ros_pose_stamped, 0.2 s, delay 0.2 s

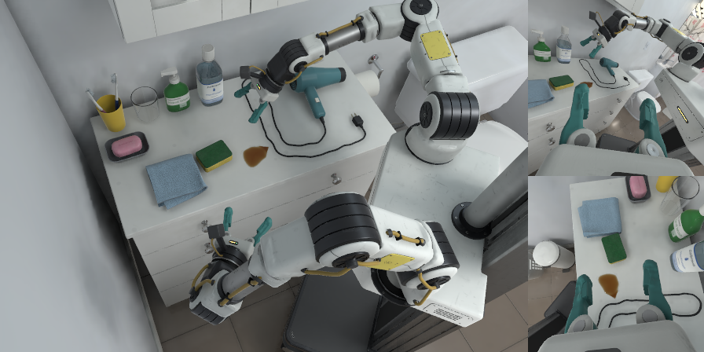R 537 -152 207, 48 38 -79, 75 -64 15, 72. L 396 193 286, 3 -99 -13, -99 -5 13, 72. Camera 269 571 1103, 14 -51 -85, -93 -36 6
right_pose: {position: {x: 0.5372, y: -0.1517, z: 0.2074}, orientation: {x: -0.849, y: -0.417, z: -0.318, w: 0.066}}
right_gripper: {position: 0.0720}
left_pose: {position: {x: 0.3956, y: 0.1929, z: 0.2857}, orientation: {x: 0.575, y: -0.484, z: 0.442, w: 0.489}}
left_gripper: {position: 0.0720}

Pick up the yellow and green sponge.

right_pose: {position: {x: 0.5881, y: -0.1168, z: 0.1240}, orientation: {x: -0.858, y: -0.439, z: -0.246, w: 0.096}}
left_pose: {position: {x: 0.3954, y: 0.1933, z: 0.2857}, orientation: {x: 0.574, y: -0.485, z: 0.442, w: 0.490}}
